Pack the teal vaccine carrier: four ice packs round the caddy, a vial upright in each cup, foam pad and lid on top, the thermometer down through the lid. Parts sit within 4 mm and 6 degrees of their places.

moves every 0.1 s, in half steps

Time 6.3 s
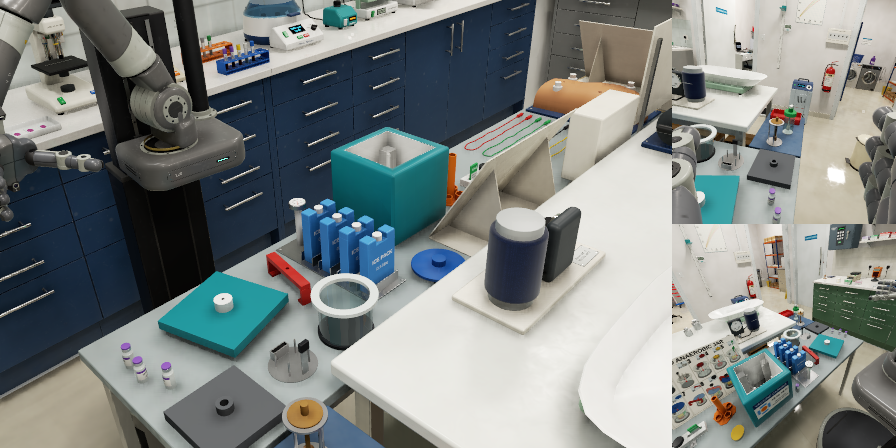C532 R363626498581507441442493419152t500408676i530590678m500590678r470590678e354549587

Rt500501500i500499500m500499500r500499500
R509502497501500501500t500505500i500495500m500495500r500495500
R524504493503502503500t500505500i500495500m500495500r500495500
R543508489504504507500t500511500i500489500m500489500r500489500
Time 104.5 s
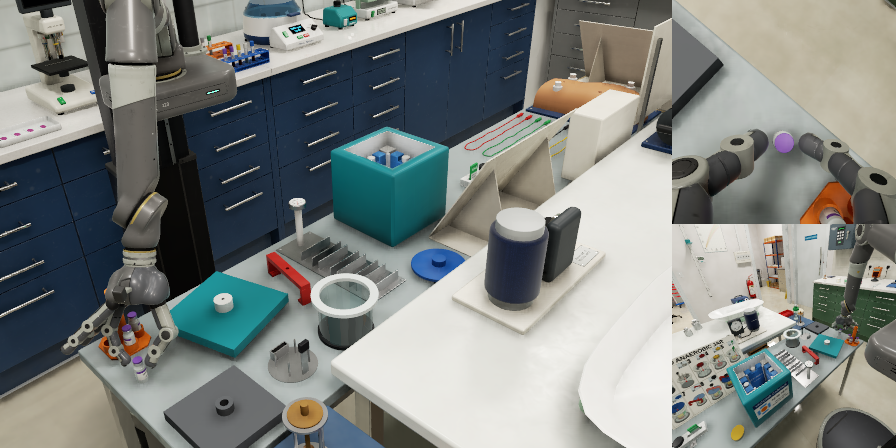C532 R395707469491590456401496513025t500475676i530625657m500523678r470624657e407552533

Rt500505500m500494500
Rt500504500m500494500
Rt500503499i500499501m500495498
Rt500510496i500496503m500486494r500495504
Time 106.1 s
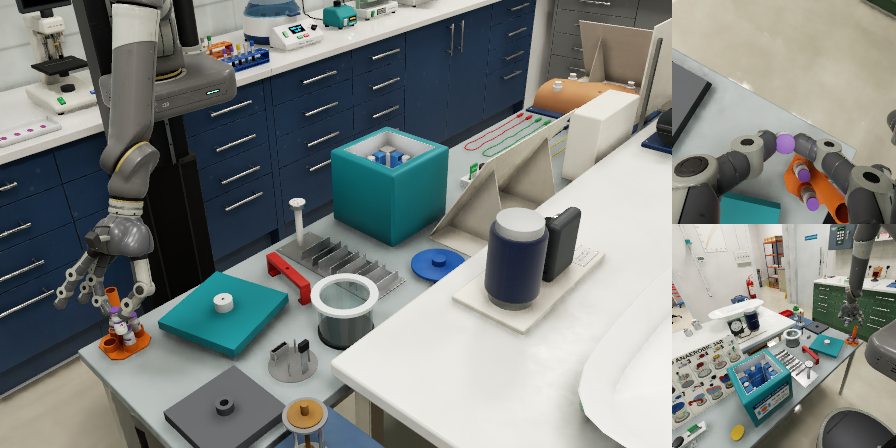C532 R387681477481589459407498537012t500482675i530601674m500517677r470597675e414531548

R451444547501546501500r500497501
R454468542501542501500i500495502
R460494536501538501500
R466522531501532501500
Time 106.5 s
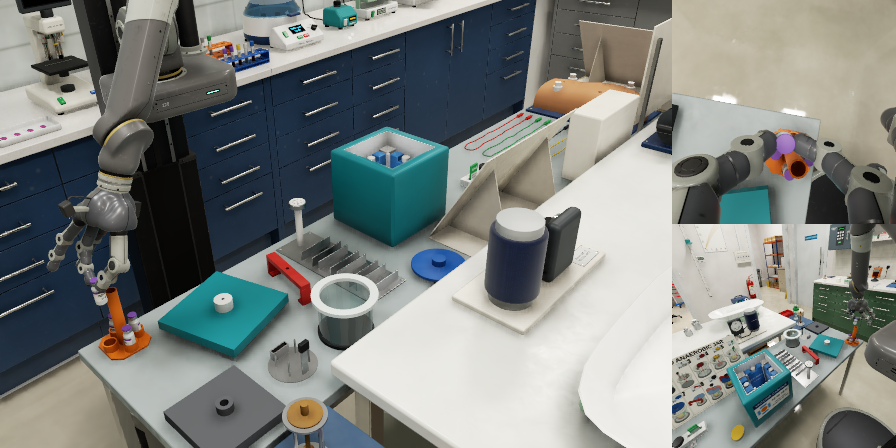C532 R377673487470590467423498564012t500482675i530596676m500517677r470594676e425528556

R474544522500524503500
R486568514500512503500
R494582506501504501500
R497580500
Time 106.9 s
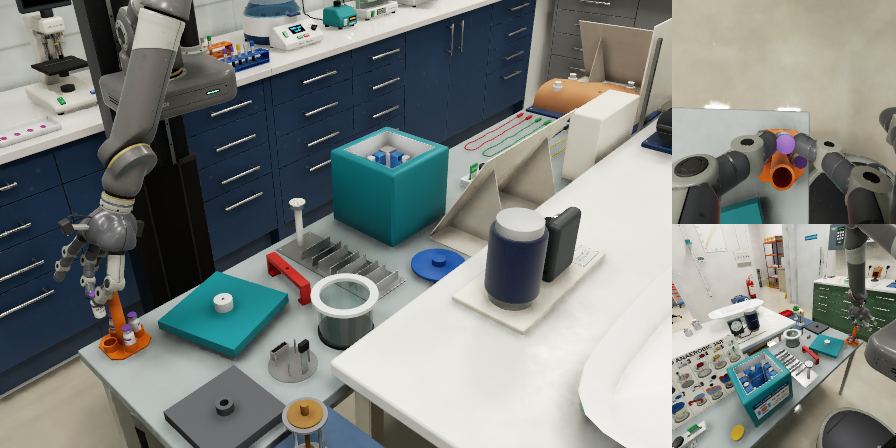C532 R373687491466590471431497572012t500482675i530595676m500517677r470594676e427539548

R500570500
R501550501
R501534501
R501516501
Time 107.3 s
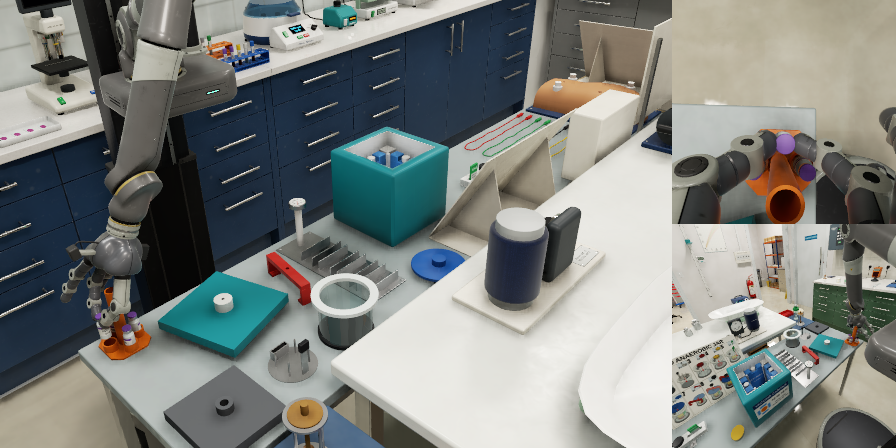C532 R373699491466590472431497572012t500482675i530595676m500517677r470594676e424547542

R500504500
hold
hold
R503506503501500504500
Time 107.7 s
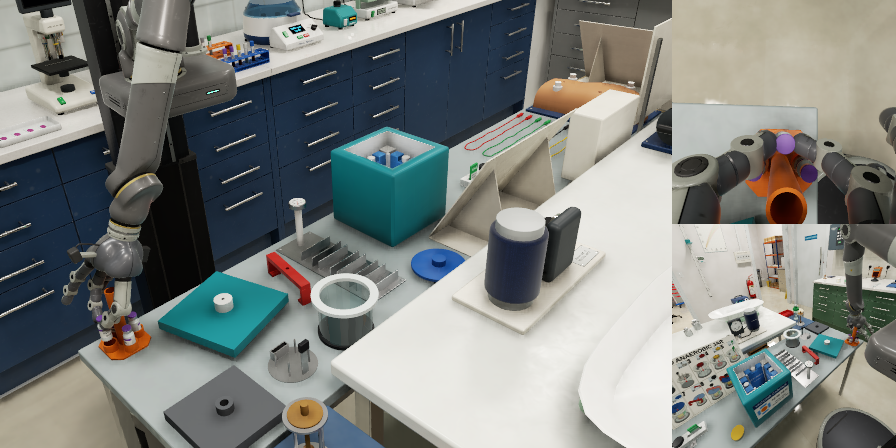C532 R373699491466590471431497572012t500482675i530595676m500517677r470594676e424548541

R506510503503500506500
R506510500501500504500
R501508499
R499508499
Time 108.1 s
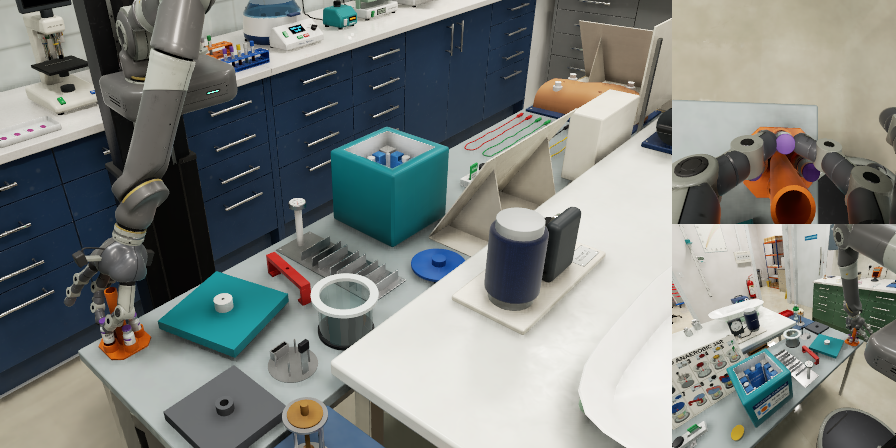C532 R374702491463589473431494572012t500482675i530595676m500517677r470594676e430552542

R500510500
R501514501
R499516501
R499516501
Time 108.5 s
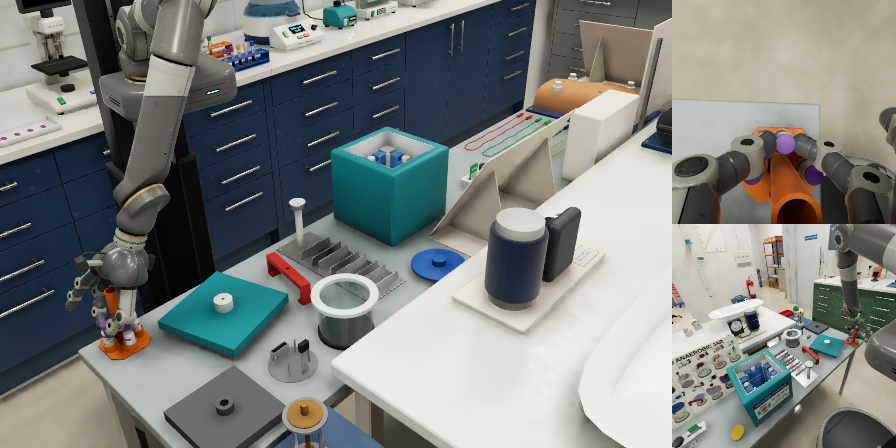C532 R374705491463589473431494572012t500482675i530595676m500517677r470594676e429554541

R500512500
R501506499
hold
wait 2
Rt500506498m500490497
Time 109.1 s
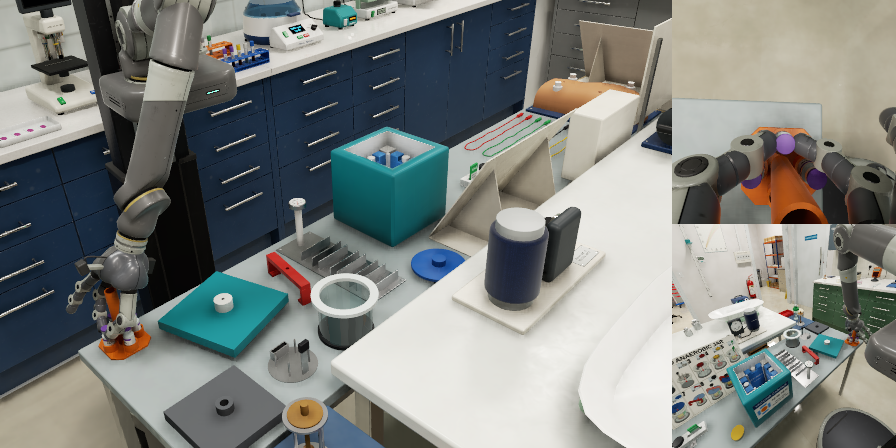C532 R374706491463589472431494572012t500482675i530595676m500517677r470594676e429555540

R500498500t500499500m500499500
Rt500498500m500501500
Rt500497500m500502500
Rt500497500m500503500
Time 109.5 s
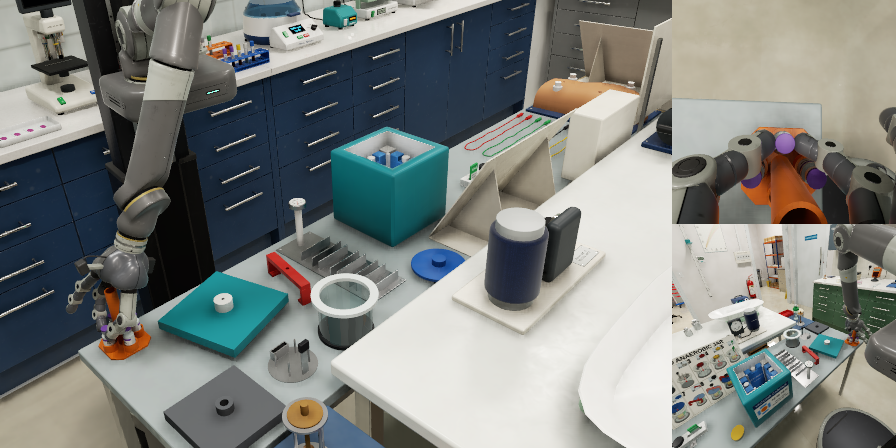C532 R374706491463589472431494572016t500480675i530595676m500519678r470594676e429555540

Rt500497500m500503500
hold
R501498501t500497500i500514493r500514493
R501486501i500520489m500501500r500520489
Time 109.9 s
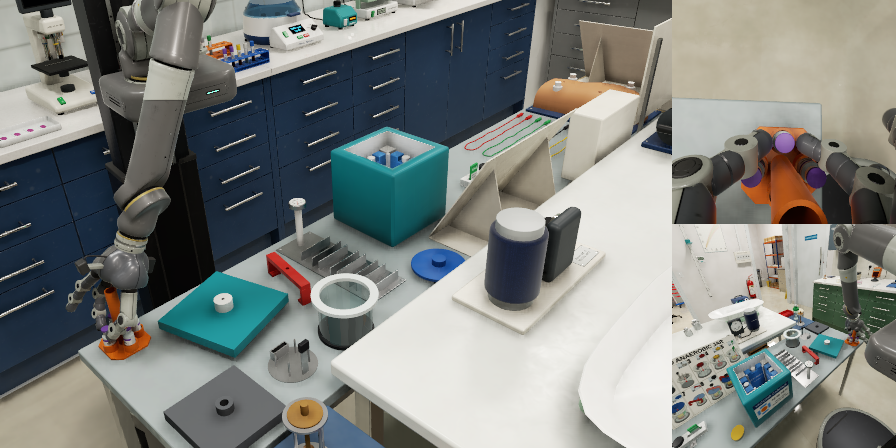C532 R374706491463589473431494572022t500476675i530602673m500522678r470601673e429555540

R500470500t500498500i500522486m500501500r500522486
R500454500t500498500i500515489m500501500r500516489
R499442501i500511491m500501500r500512491
R500436500
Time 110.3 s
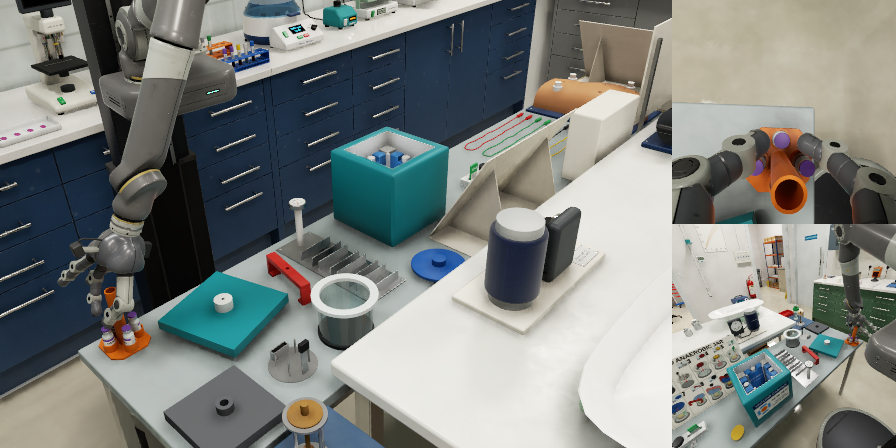C532 R374695491463589472431494572025t500475675i530621660m500523678r470622659e431548545

R500436500i500504496r500504497
R500436500i500502498
R499440499
R499450499r500501499e514474531
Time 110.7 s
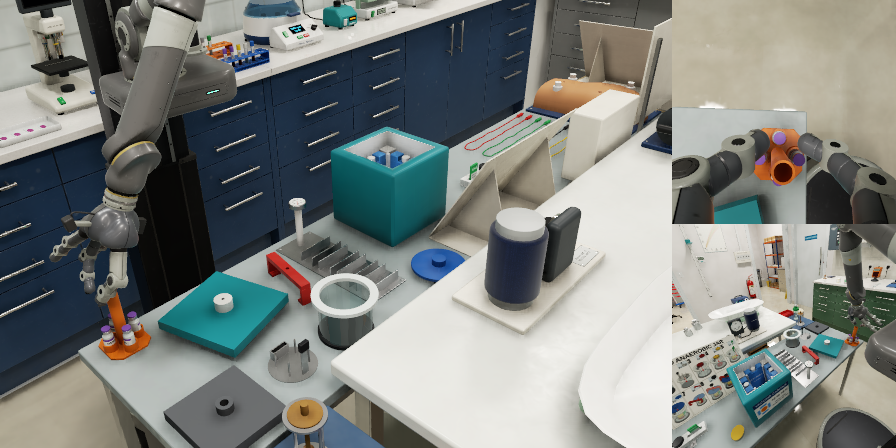C532 R374681491464589472431494572026t500474675i530624657m500523678r470623658e434539553

R500466500i500501500e510482524
R500482500e507494513
Re507502504
hold
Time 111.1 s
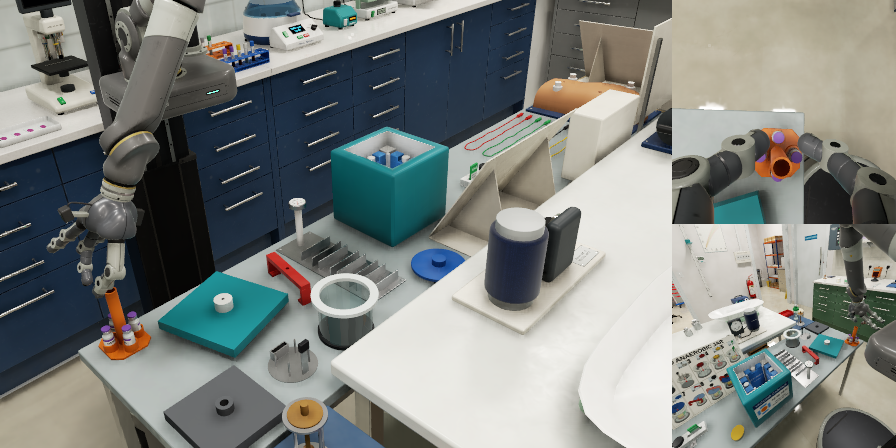C532 R374677491463589472431494572026t500474675i530625657m500523678r470623658e435536556

hold
Rm500501500
Rt500490504i500495504m500510503r500497502
Rt500471507i500486511m500530506r500486510
Rt500447504i500478515m500552503r500481513
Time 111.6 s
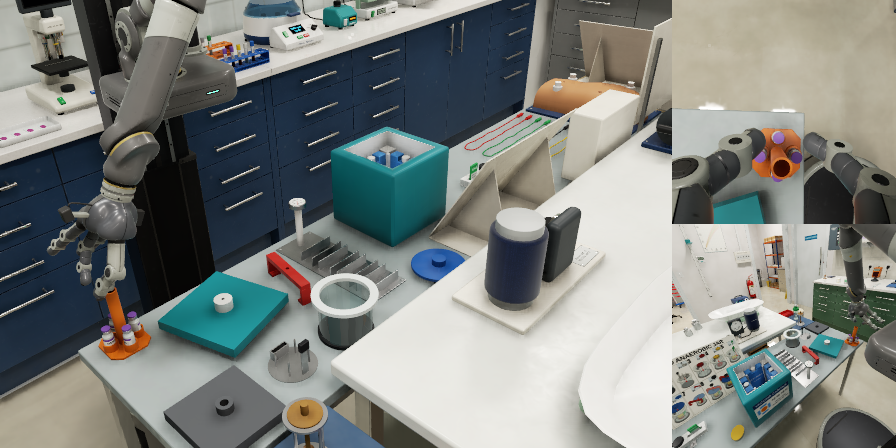C532 R374678491463589472431494572045t500466679i530619661m500534682r470616664e435536556

Rt500442497i500473516m500552498r500477513
Rt500458494i500478511r500487506
Ri500487506m500520494r500495501
Rt500490496m500510497
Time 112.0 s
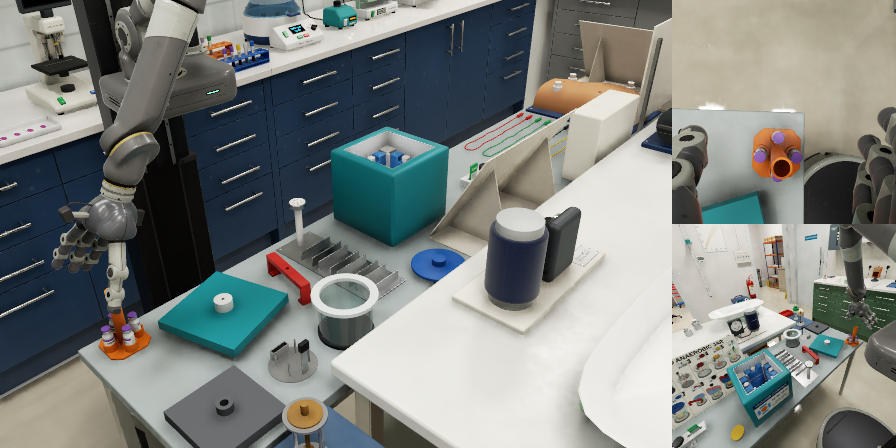C532 R374678491463589472431494572150t500412678i530592677m500585680r470591680e435536556

Rt500495498i500498501
Rt500501499i500494501m500497500r500495499
R501498501504500496500t500504499m500495500r500493500
R504494504510502490500t500508500i500491500m500492500r500489501
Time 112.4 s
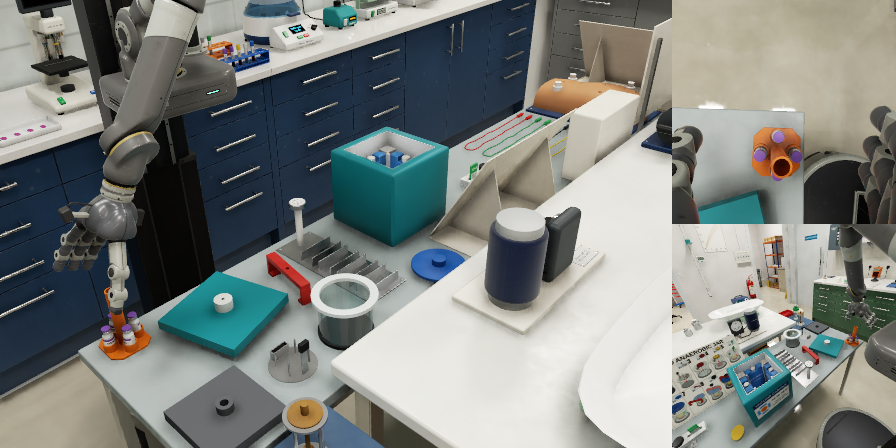C532 R374677491464590474431494572152t500411676i530586679m500586679r470588678e434536556

R504492507514502483500t500506501i500499500m500499500r500499501e451472490
R504490507519500479500t500510503i500495501m500495501r500495502e434466484
R507488507523500475500t500504500i500495500m500494500r500493500e431470481
R510488507526502472500t500508498i500490499m500489499r500490499e431478478
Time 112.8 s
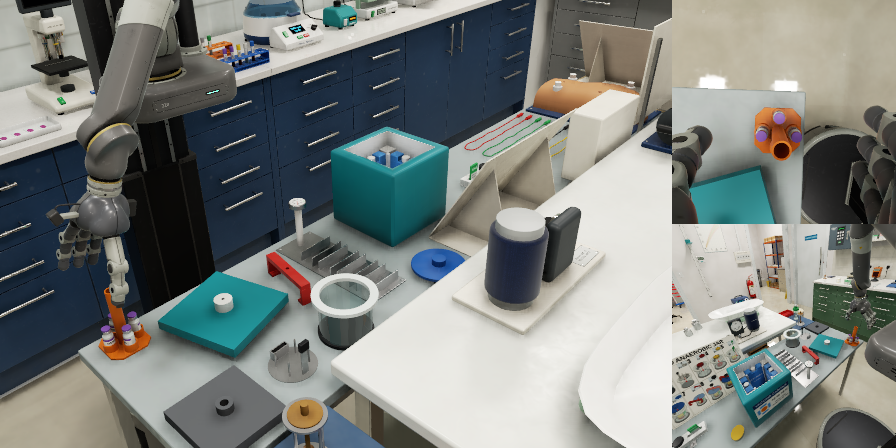C532 R376676493478597486431494572137t500420678i530580679m500580679r470581679e423530553

R510494507524502473500t500506498i500491499m500491499r500492499
R507498507520500478500t500506499i500490499m500490499r500490499
R506500506514500483500t500505500i500489500m500488500r500489500
R504500504510500487500t500506500i500488500m500488500r500489500
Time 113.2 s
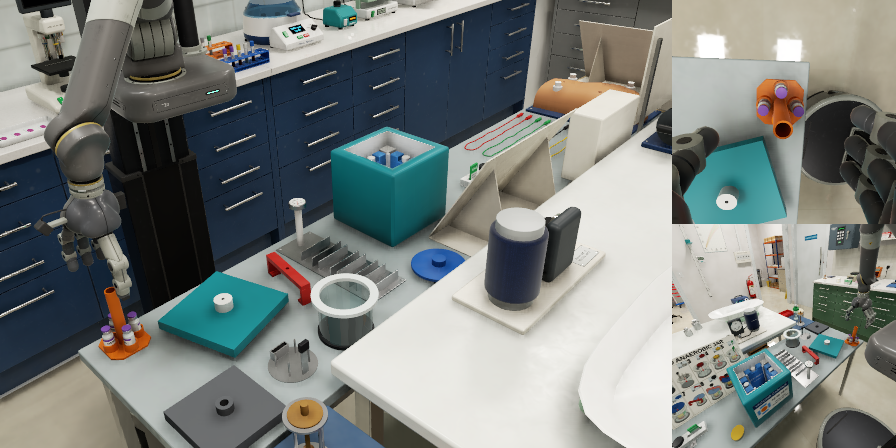C532 R378675495494600501431495572117t500427676i530568678m500567678r470568678e413529549

Rt500507500i500488500m500488500r500488500
Rt500508500i500488500m500488500r500488500
Rt500508500i500488500m500488500r500488500
Rt500509499i500488500m500488500r500488500
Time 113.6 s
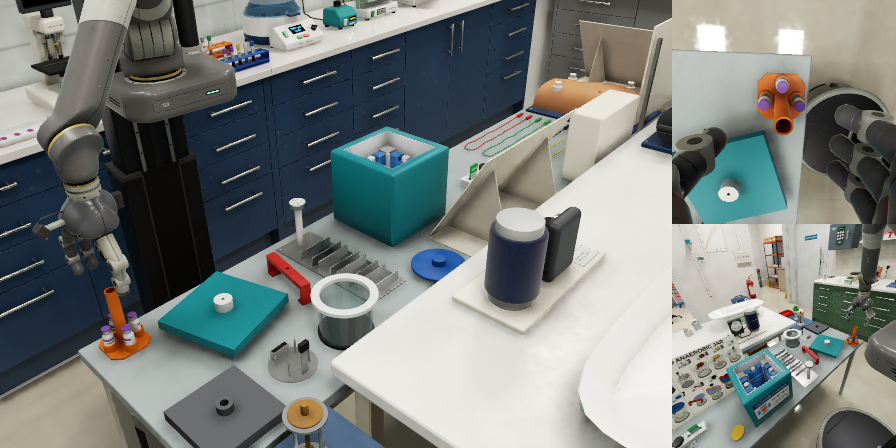C532 R378675495497600503430496572095t500434676i530553678m500553678r470554678e411529548

R500500500t500510499i500488500m500488500r500488500
Rt500510500i500488500m500488500r500488500
Rt500511500i500488500m500488500r500488500
R500504500t500510500i500488500m500488500r500488500
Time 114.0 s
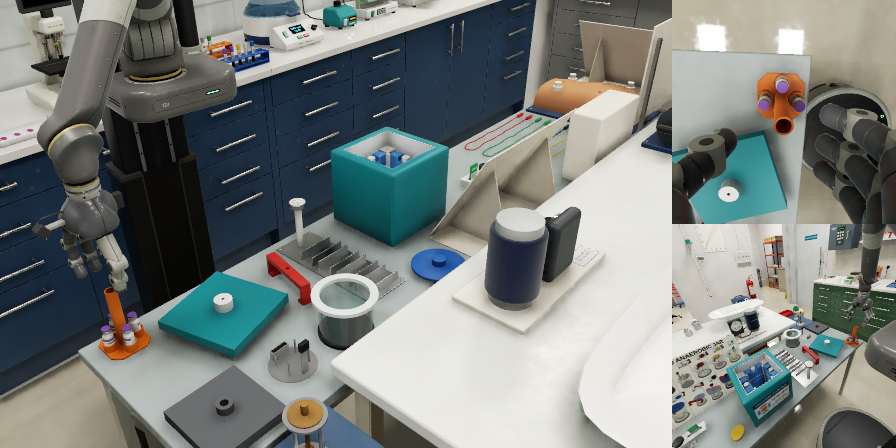C532 R378675495497600503430496572070t500445676i530539678m500539678r470540678e411529548

R500514500t500512500i500489500m500494500r500489500
R500526500501500499500t500512500i500495500m500495500r500495500
R500536500t500512500i500496500m500496500r500496500
R500538500t500512500
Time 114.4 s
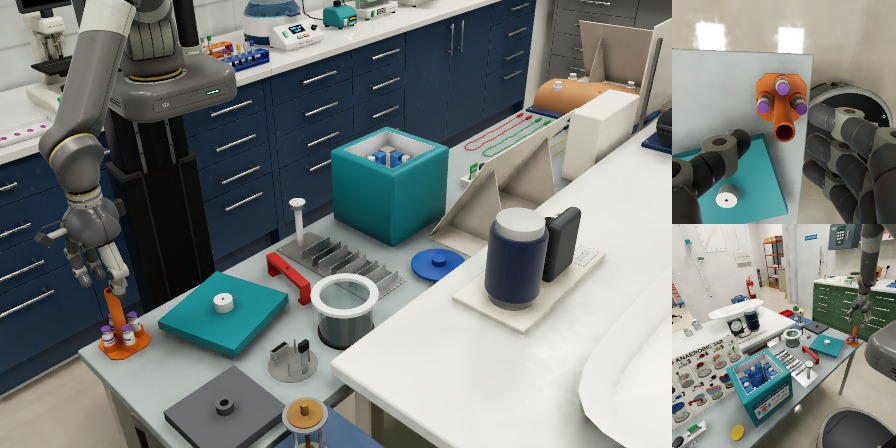C532 R378680495497600503430496572050t500458676i530530678m500531678r470531678e410533545

R499534501t500508500i500499500m500499500r500499500
R500526500t500507498i500495499m500495499r500494499
R500516500t500504500i500495500m500495500r500495500
R500506500t500511500i500488500m500488500r500488500
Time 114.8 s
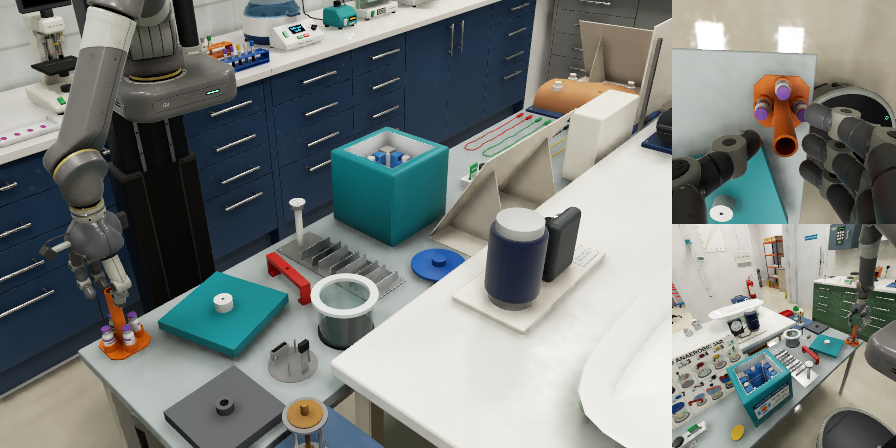C532 R378686495497600504430496572036t500467675i530526678m500526678r470526678e409537542

R500502500t500511500i500489500m500489500r500489500
Rt500511500i500495500m500495500r500495500
Rt500508500r500498500
Rt500510496i500496498m500494498r500495498
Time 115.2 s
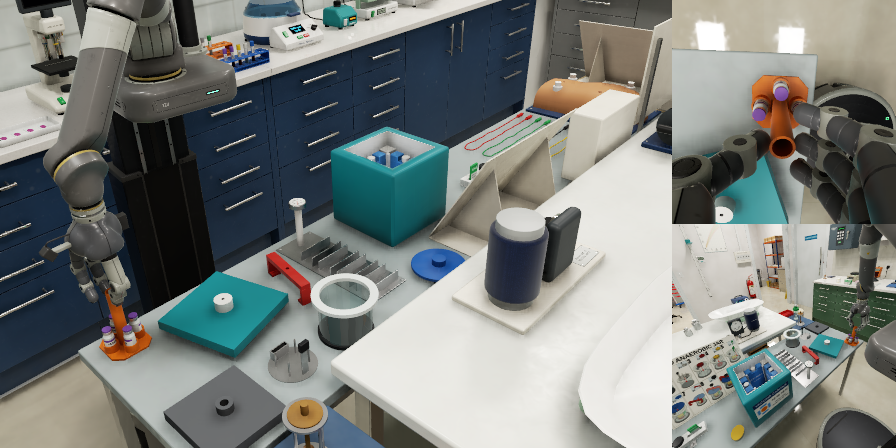C532 R378686495497600503430496572021t500476676i530518678m500520678r470518678e409537542

Rt500520491i500489496m500486495r500489496
Rt500525487i500486494m500481492r500486494
R500496500t500522489
R501488501t500522490i500492497m500476491r500492497
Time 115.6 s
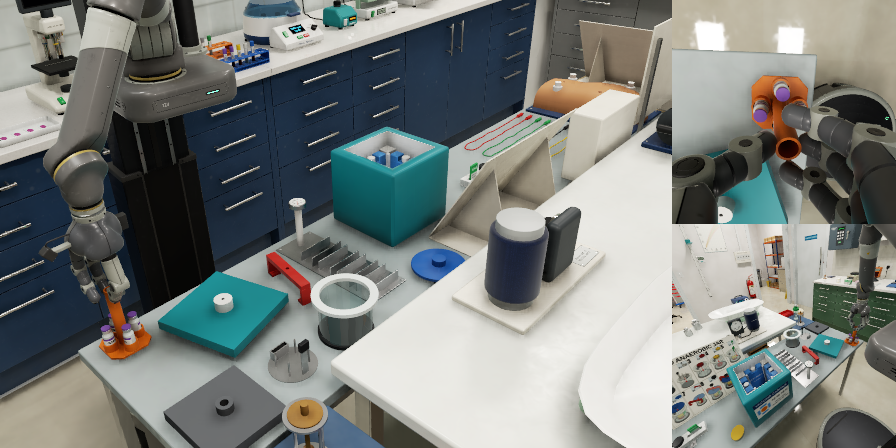C532 R378686495497600503430495572017t500483673i530505673m500523679r470505673e409537542

R501476501t500519492i500496500m500473491r500496500
R501460501t500517493m500472490
R504448504500498500500t500514495i500500501r500500501
R511442509500496500500t500508497i500503502m500477493r500503502
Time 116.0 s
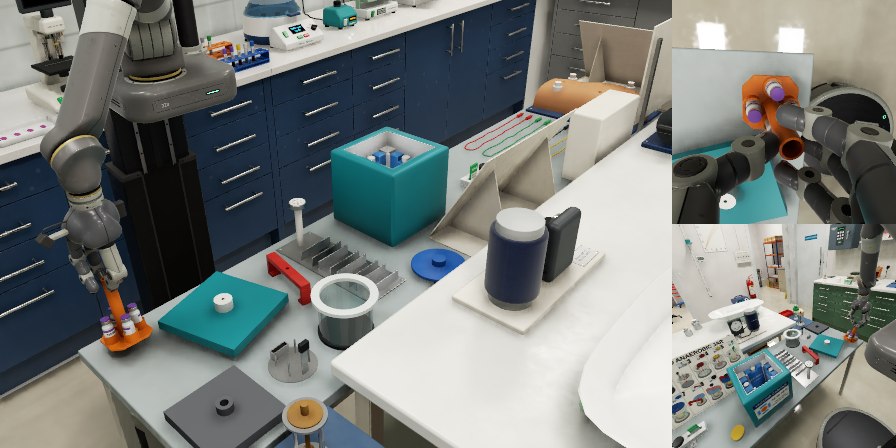C532 R379678496497600503430496571017t500484673i530502673m500525680r470502673e410531546

R521444516500494500500m500479494
R532452527501490501500t500510496i500502501m500478493r500502501
R546462539501486501500t500510497i500501501m500479493
R560468547500482500500t500508498i500501501m500480494r500501501
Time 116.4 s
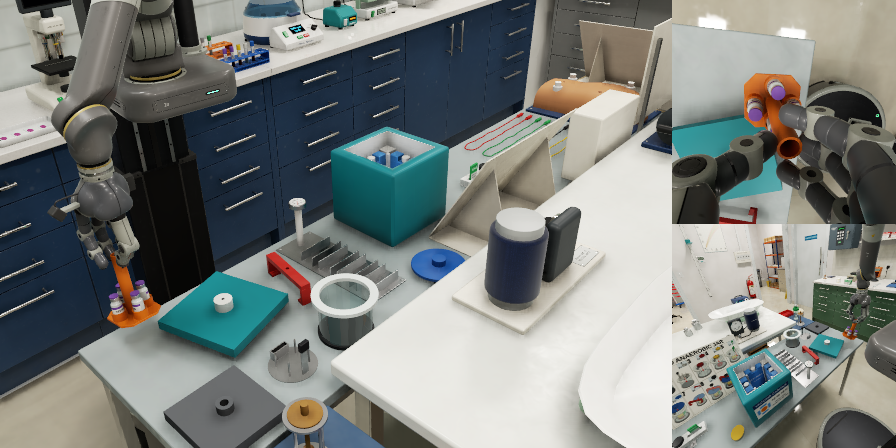C532 R386668501497600503425496566018t500482674i530504674m500523680r470504674e414522557

R569470556500480500500t500507498i500502501m500481494r500502501
R574470562503478500500t500506498i500502501m500483494r500503501
R578472563503476500500t500505498i500503501r500503501
R577472562500476500500t500504498i500503501m500485495r500503501e509464567
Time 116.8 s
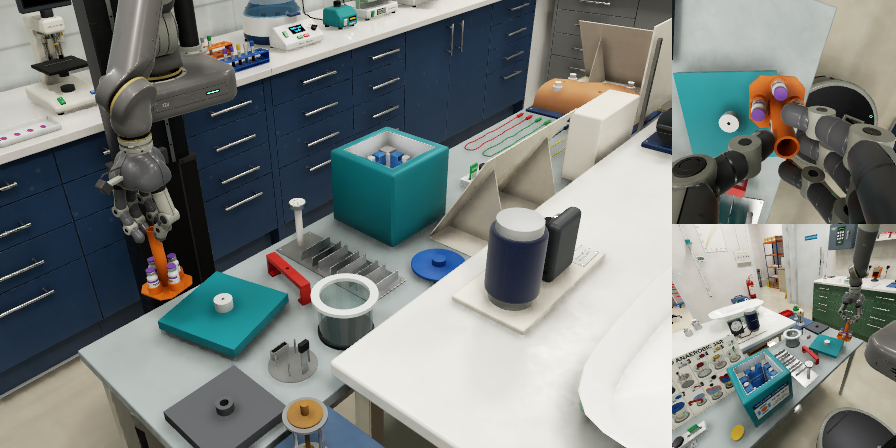C532 R402661514496600502415496552019t500480676i530506675m500522680r470506675e419513571

R577470562500478500500r500503501e503466567
R577470565503478500500m500484495r500502501
R578472563503476500500t500508497m500484494r500500501
R577472562501476499500t500510497i500499500m500484494r500499500
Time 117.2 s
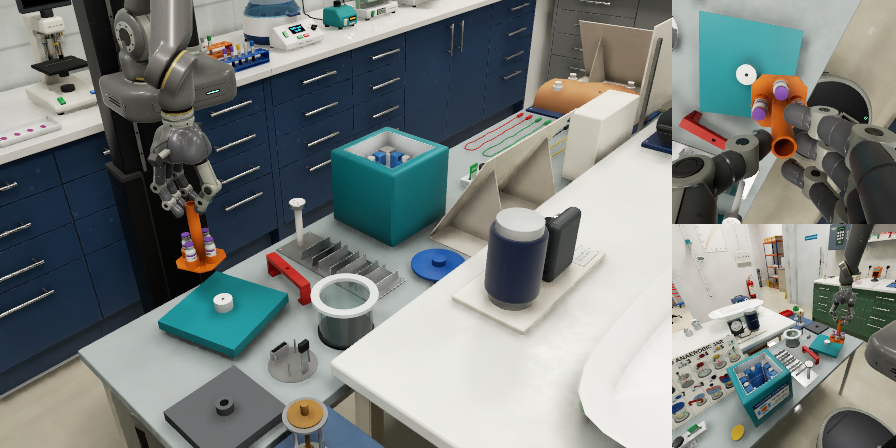C532 R420655528496600501407496536019t500477676i530508676m500519680r470509677e420506586

R576470563501476499500t500511497r500498499
R576470563500476500500
R578470563501478501500t500510497
R578472563503478500500t500509497m500486495r500501500
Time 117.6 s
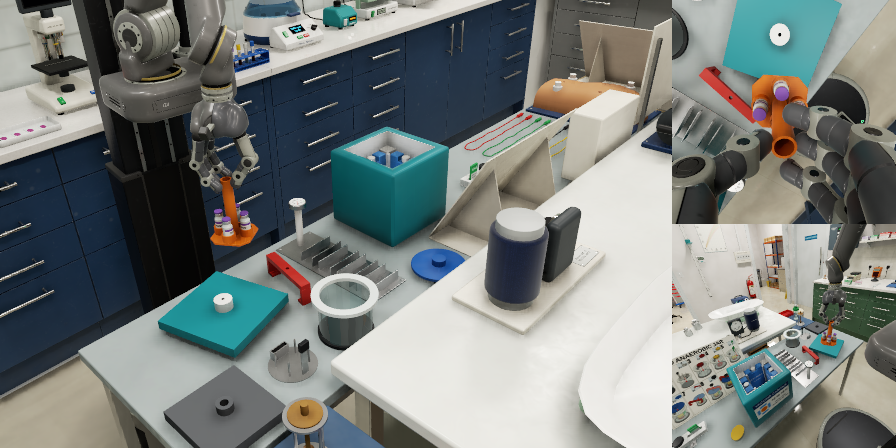C532 R437648542495600500402495519018t500478676i530507676m500520680r470507676e419502599

R577472562501476499500t500508497i500501500m500487495
R577470562501476499500
R577470562500476500500t500507497
R577470562500476500500m500485495
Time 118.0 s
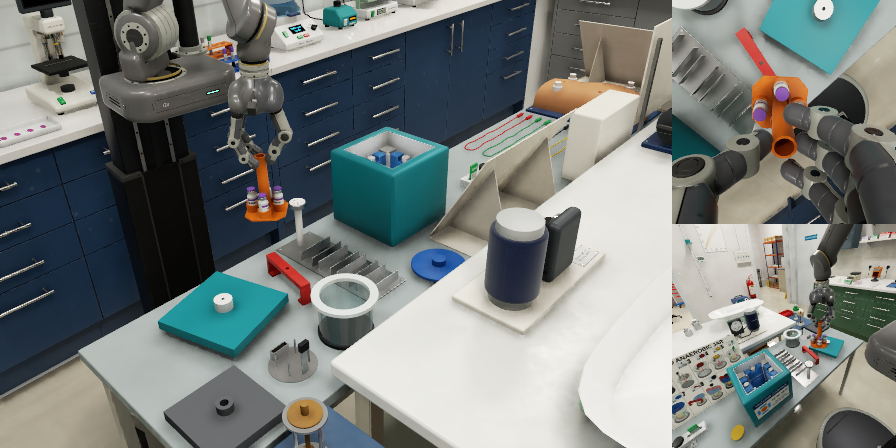C532 R454642555495600499400496501019t500478676i530508676m500520680r470508676e417499608

R576472563501478499500t500508497m500485494
R576470563501478499500t500509497m500484494
R578470563503476500500t500511497i500499500r500499500
R578470563501476501500
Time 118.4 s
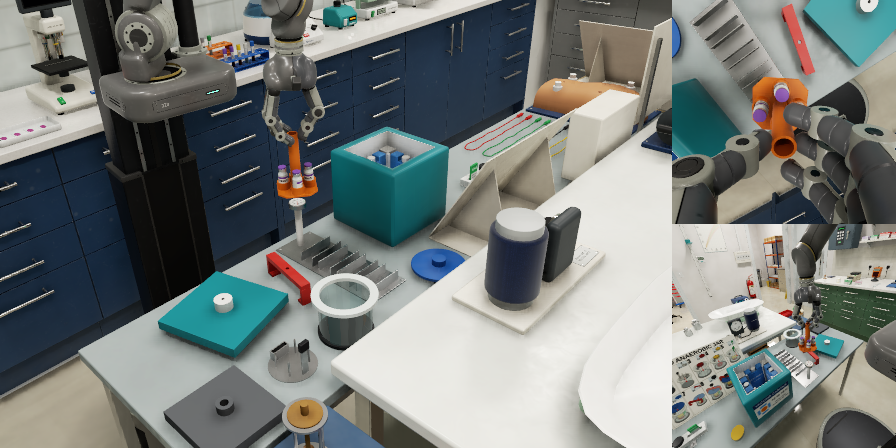C532 R471636569496600499402495483018t500478676i530508676m500519679r470508676e417499613

R577472562500476500500
R577472562501476499500t500509497m500486495
R576472563501478499500t500508497
R578474563501478499500i500501500r500501500
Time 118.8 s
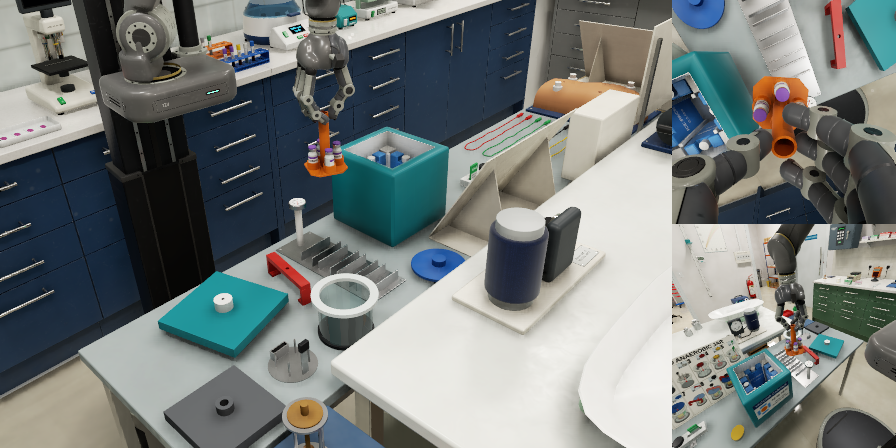C532 R489629583495600498406495466018t500478676i530507676m500520679r470507676e421500617

R580480565501476499500t500507497m500487495
R580490565500474500500t500507498
R578496563500476500500m500486495
R578498563501478499500t500508497m500485494
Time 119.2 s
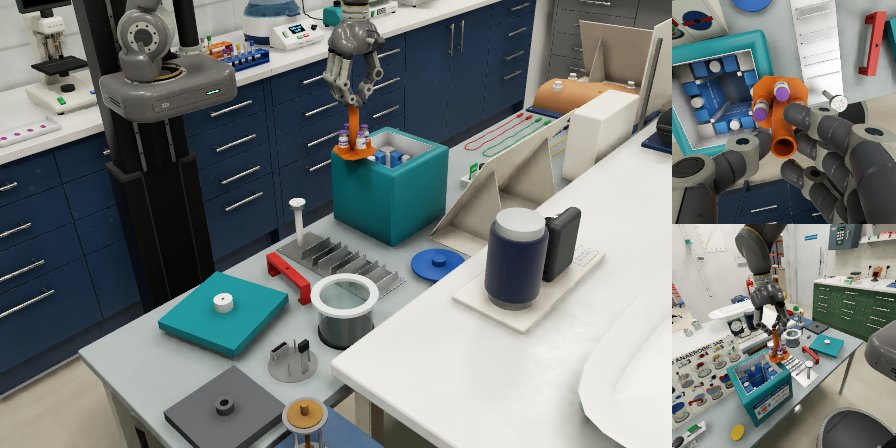C532 R507627597495600497414495449019t500477676i530508676m500519679r470508676e430504621

R573500560501478499500t500509497
R563502553501480499500
R555506545500482497500
R545510534500486497500
